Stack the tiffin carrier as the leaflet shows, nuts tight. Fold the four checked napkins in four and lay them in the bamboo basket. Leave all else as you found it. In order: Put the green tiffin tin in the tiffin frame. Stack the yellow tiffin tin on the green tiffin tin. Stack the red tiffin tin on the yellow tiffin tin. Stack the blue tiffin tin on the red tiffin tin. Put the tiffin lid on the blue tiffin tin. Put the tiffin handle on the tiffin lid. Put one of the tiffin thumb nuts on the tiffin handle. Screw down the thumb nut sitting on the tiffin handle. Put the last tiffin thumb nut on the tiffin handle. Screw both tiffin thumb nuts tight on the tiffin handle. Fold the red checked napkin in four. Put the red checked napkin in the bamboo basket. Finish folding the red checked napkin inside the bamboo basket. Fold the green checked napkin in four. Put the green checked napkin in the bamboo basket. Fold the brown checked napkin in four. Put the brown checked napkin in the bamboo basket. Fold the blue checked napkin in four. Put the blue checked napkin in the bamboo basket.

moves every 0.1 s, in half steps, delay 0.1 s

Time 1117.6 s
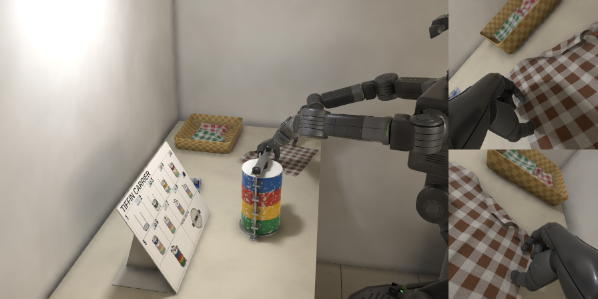C526 R573733742498600495411501546024t515519625i515574626m506543575r490541566l479539560e670660721 L546733691502600504584501445024t515481624i515426625m506456574r490460566l479461560e573651603

R503506497 L501506498
R503502497 L500504500
hold
hold
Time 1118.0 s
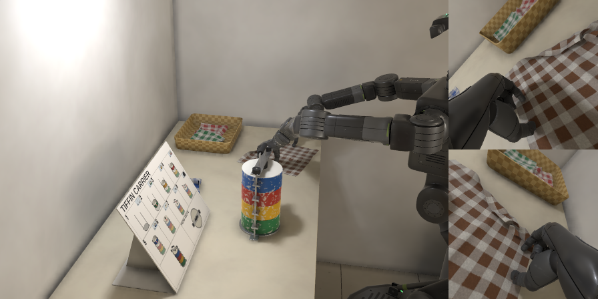C526 R573734742498600495411500546025t515519625i515574626m506543575r490541566l479539560e670661721 L546734691502600504584501445025t515481624i515426625m506456574r490460566l479461560e574652604

hold
Rt500505500i500494500 Lt500495500i500504500
hold
Rt500505500
Rt500505500i500494500 Lt501495500i500504500
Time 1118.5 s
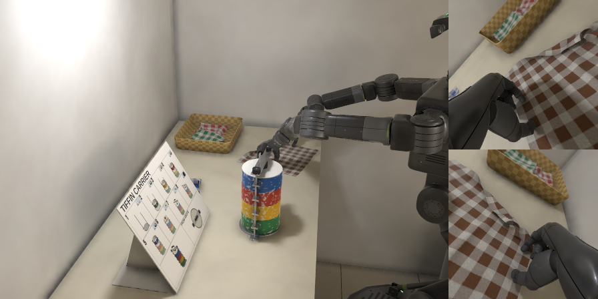C526 R573734742498600495411500546019t515523625i515571626m506543575r490541566l479539560e670661721 L546734691502600504584500445021t515479624i515429625m506456574r490460566l479461560e574652604

Rt500505500 Lt500496500
R503504497t500503499i500495499m500500499l500500499 Lt500496500i499504500
Rt501508498i501490498m500500497r500500498l500501498 Lt500496500i499503500
Rt501510497i502488497r500500497l501500497 Lt500499500i500501500
